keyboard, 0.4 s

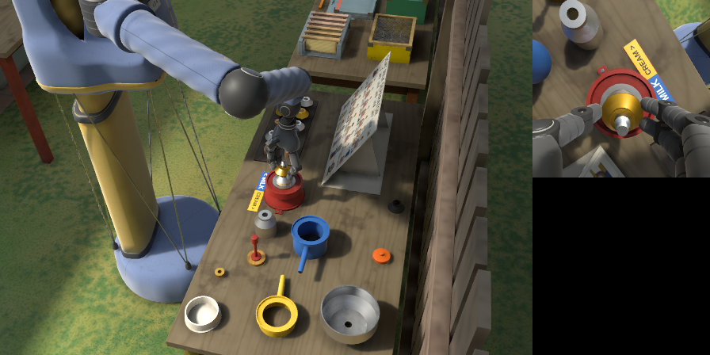R 5 1380 1424, -9 99 -7, -60 0 80, 51, tips 0 -37 176, 15 36 177, -15 36 178. Base. Camera 1507, -3 71 71, 100 4 0

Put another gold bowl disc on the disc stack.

> d1 f25 w1 i3 l4 x15
